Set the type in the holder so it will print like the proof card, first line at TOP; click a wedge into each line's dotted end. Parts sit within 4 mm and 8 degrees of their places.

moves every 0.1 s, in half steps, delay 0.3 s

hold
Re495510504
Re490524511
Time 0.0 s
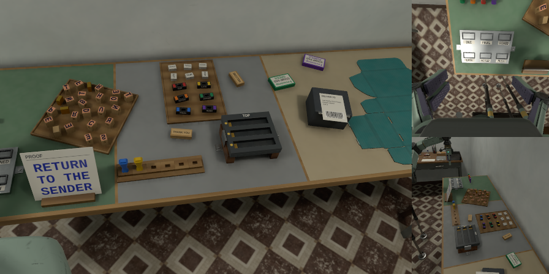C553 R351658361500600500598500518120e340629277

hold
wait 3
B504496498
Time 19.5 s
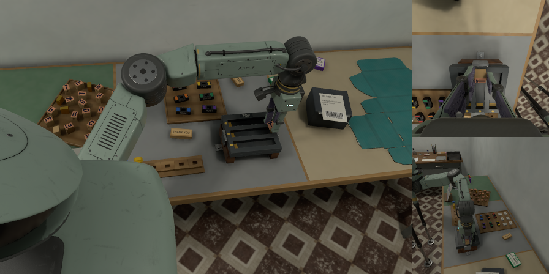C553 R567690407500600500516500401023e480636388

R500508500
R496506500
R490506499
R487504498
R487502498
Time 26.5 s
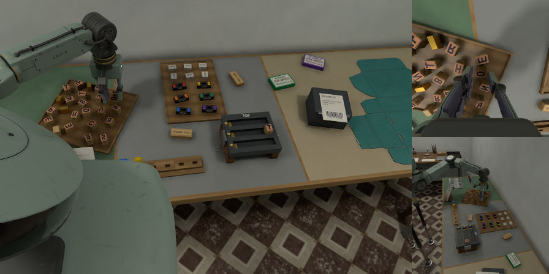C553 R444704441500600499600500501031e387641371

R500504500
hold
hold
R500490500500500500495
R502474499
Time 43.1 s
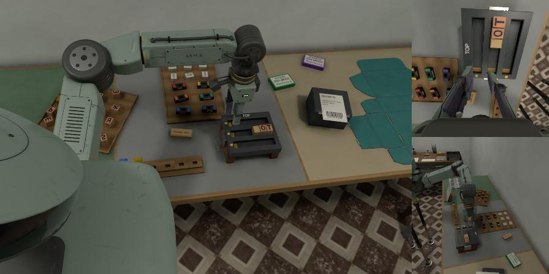C553 R531686413500600500521500402030e440633393

R371502540499492503500e400506469
R373500539501492502500e409502464
R373500539501492502500e414504461
R373500539498492501500e420510460
R369500541498492501500e427504456
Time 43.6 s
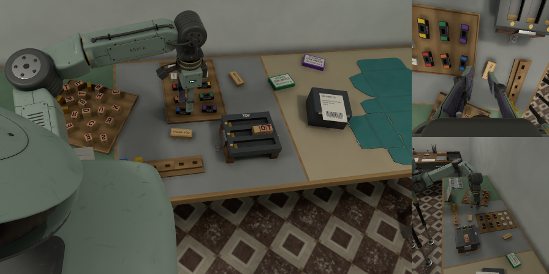C553 R500687422501600500527499404030e417637388

R374500541500492500500e438494455
R371500540501492502500e442496454
R373500539501492502500e450504459
R374500541501492502500e457508464
R371500540501492502500e462510469
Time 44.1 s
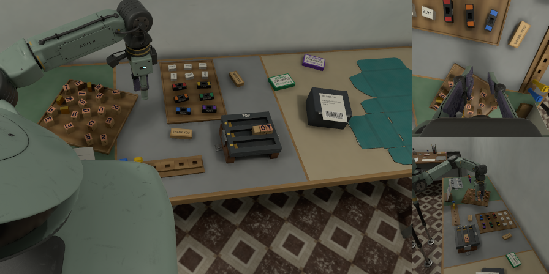C553 R467687433501600499534499406030e396638377

R373502539500492500500e469510474
R376502540500492500500e477508479
R371504540501492502500e482508485
R384510535501492502500e487510489
R402522530501494502500
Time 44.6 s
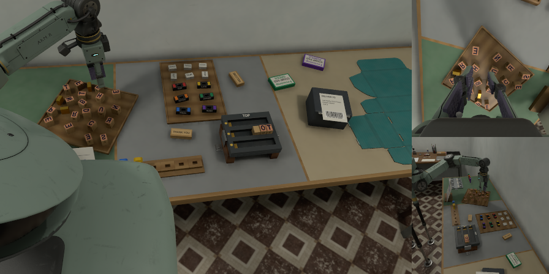C553 R433686443501600500541499409030e385640368

R437538522501496502500
R466550512
R490550506
R498544501
R503528501e496506497
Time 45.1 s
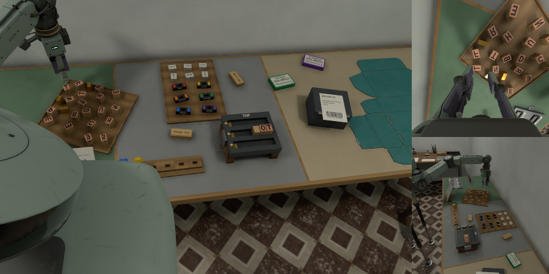C553 R406691451501600499546499411030e382644365

R500516500
hold
hold
hold
hold
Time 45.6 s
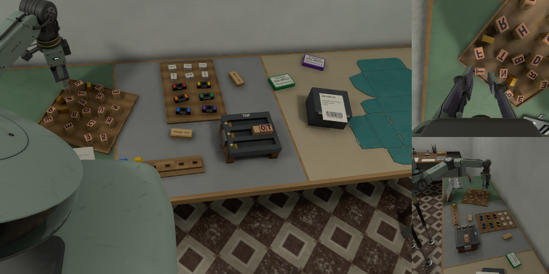C553 R404700452500600500547500412030e380648365

hold
R501508502500502500500
R501516502500506500500
R500524500
R498524501
R498518501
R500510500500500500489
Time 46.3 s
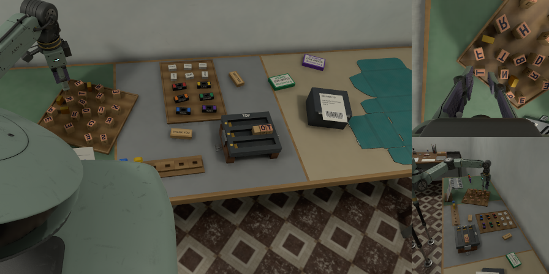C553 R404702452500600500545500411030e380649365

R502506499
R500504500
hold
hold
R500502500
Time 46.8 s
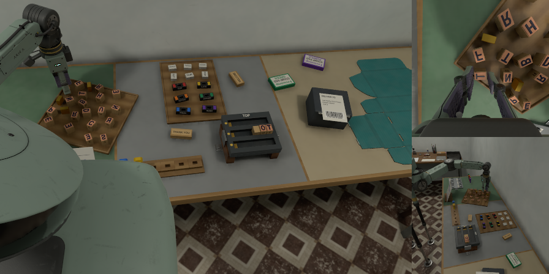C553 R404706452500600500544500410026e380652365

R500502500500500500495
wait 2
R500490500
R502472499
R508440498
R522416495e514456504
R551410485497504499500e519448505
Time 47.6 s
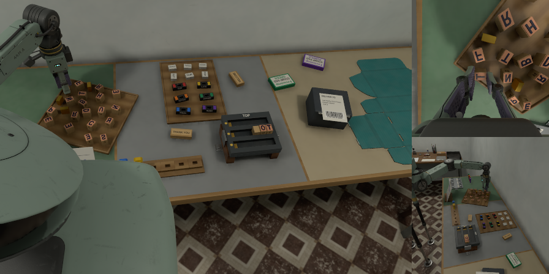C553 R404706452500600500544500410023e380652365

R581418473497506499500e520454507
R605450467497506499500e519470510
R619478463496506497500e522480515
R623496461495508498500e522492520
R624500460495508498500e528494526
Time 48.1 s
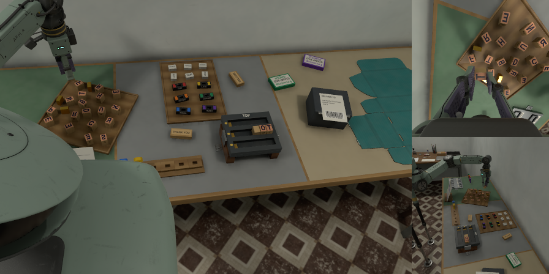C553 R417685448500600499542500409023e384640366

R626502459496508497500e533494530
R626502459495508496500e539494533
R626500459495508496500e546494536
R623500461496506497500e551494538
R623500461496506497500e556496539
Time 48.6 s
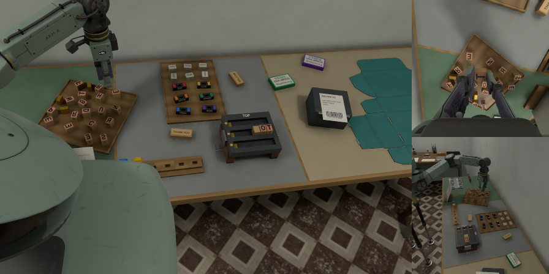C553 R449684437501600496535496407023e392637373

R624500460496508497500e564494540
R622500459496508497500e570494539
R622500459497508499500e576494538
R623500461497508499500e584494536
R624500460496508497500e588500534
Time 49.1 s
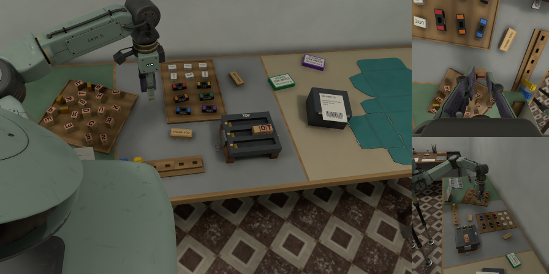C553 R482684427502600492529492405023e408636384

R624500460496506497500e594500530
R623500461496506497500e596500524
R623500461496508497500e602500519
R624500460497508499500e610502512
R616500462499506498500e601504505
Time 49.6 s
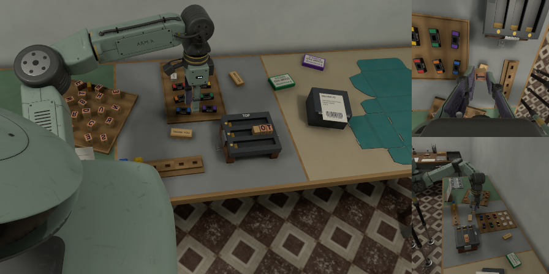C553 R512684418502599489523489403023e427635391

R606500464499506498500e597508501
R579502474499504498500e571506497
R549504484499502498500e544504496
R522508495499502498500e515504498
R508516498
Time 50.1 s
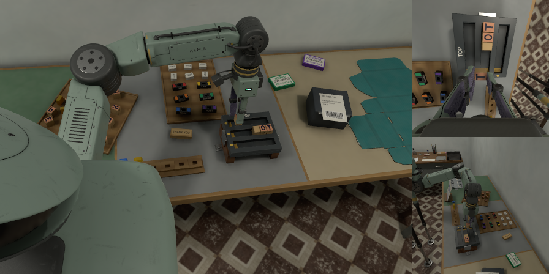C553 R543684408501599487517486402023e455636394

R500522500
R498522501
R498516501
R500508500
R500504500
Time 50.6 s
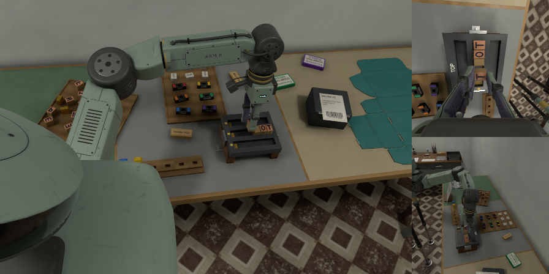C553 R549687405502599486515486402023e461637394

hold
hold
hold
hold
hold
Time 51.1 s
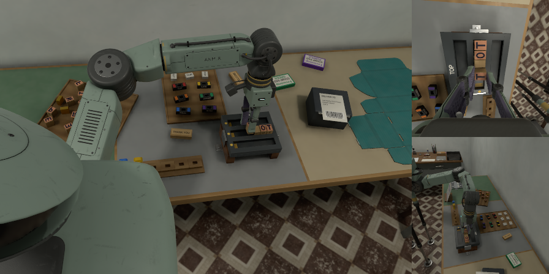C553 R549689405502599486515486402023e461639394

R503502501
R503506501
R503508501
R501508502
R501508502502500499500
R500510500507500501500
R501510497513500502500
R503508496517500502500
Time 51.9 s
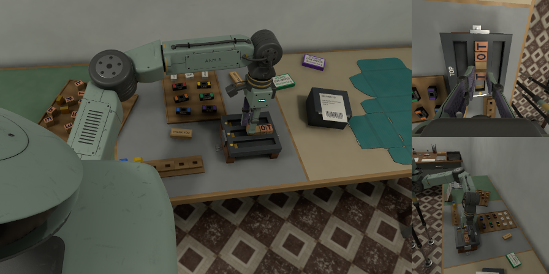C553 R550691406502599486515486402023e461640394

R503508496517500502500
R503506496513500502510
R502504499505500502504e500488496
hold
hold
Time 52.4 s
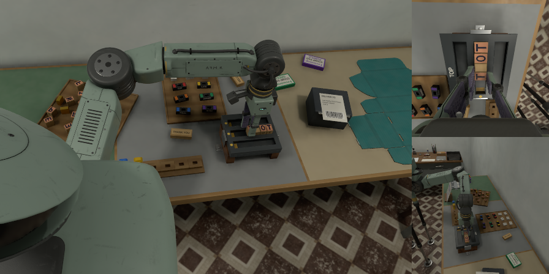C553 R550693405500600499515499401025e461637394

hold
hold
R500488500
R498474501500498500500
R484464504500488500500
R463466512500476500504
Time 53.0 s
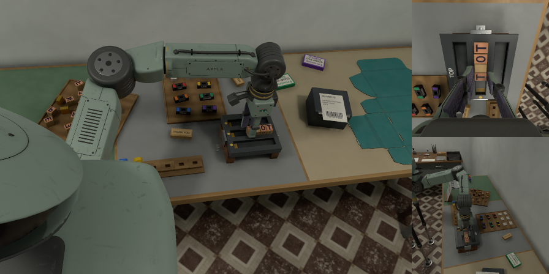C553 R550694405500600499515500401027e461636393

R430478523500456500500e437500506
R406492532500438500500e412506506
R386500538500426500500e393498498
R383500540500424500500e394486486
R378500541498420501500e396506487
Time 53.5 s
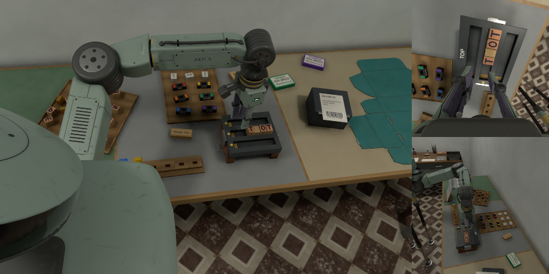C553 R540686408500600500538500408031e454633393

R380500540498420501500e402516484
R381500541498420501500e406506475
R381500541499422503500e412490465
R380500540501422502500e418484459
R380502540501422502500e423486456
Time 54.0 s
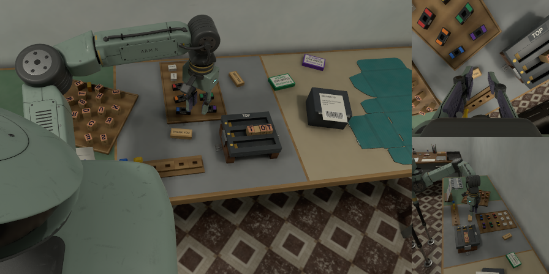C553 R508686419501600500590499456031e426634390

R377500542498420501500e426502459
R378500543498418501500e433520466
R378500543500418500500
R378500541501420502500
R380500540499422503500
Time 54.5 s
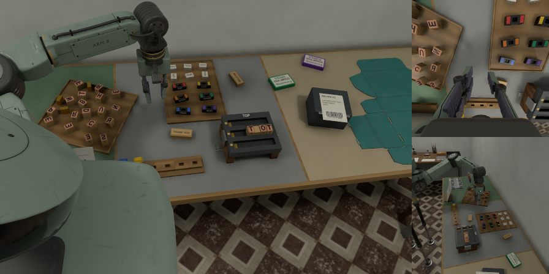C553 R473686431500600500594500534031e400634378

R383502540499424503500e464494465
R392512537500430500500e472494470
R406522532501438502500e475500475
R438538521501458502500e482512487
R466550512501476502500e486520496
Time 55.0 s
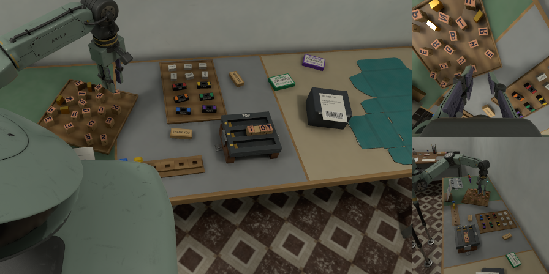C553 R445687440500600499555500584031e390635370

R489550504e490522499
R498542501e494518501
R502530499
R502516499
hold
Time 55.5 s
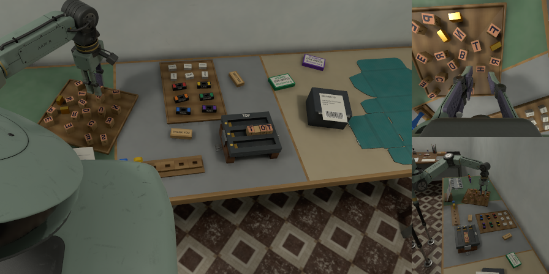C553 R433697444500600500530500595031e386638367

hold
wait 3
R500508500
R501516502500498500500
R501524502
R500526500
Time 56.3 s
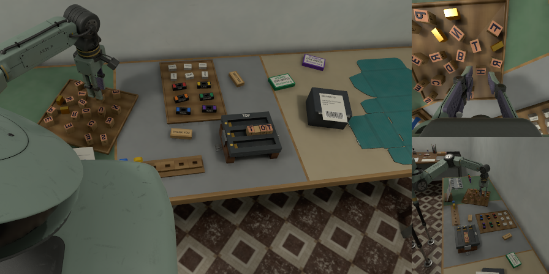C553 R433701444500600500530500595031e385640367

R500518500
R500510500500500500488
R500506500
hold
R500502500
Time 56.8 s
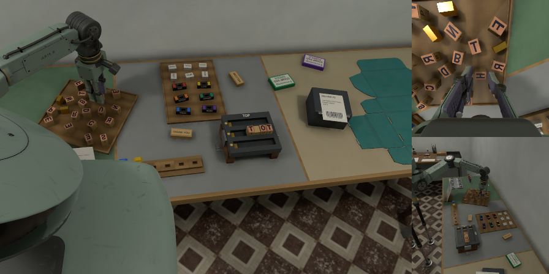C553 R433706444500600500530500596031e384643368

R500502500
hold
R500502500500500500495
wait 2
R500490500
R502472499
R508440498500506500500e509468495
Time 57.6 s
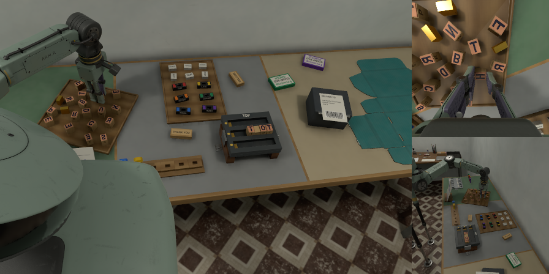C553 R433706444500600500530500596023e384643368

R521416493500516500500e514458497
R554408481502536499500e520460503
R586422470503558498500e525470511
R612450463503578498500e531484522
R623480458501586497500e534500532
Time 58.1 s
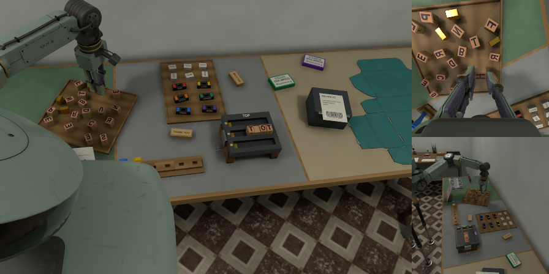C553 R436693443500600500537500593023e386638367

R630496455500590496500e539512540
R632500454502590495500e546518545
R632500454502590495500e554520548
R630500455501590493500e562520550
R632500454499592494500e575520552
